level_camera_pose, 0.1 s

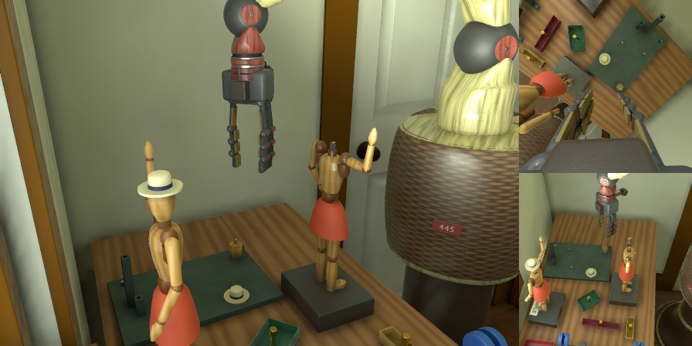R -22 287 832, 1 100 -2, -91 2 41, 52. Base. Camera 577, 0 36 93, 100 1 0
R495572458501600498409502541052 B500500500

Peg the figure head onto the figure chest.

R490581463500600499417501555052
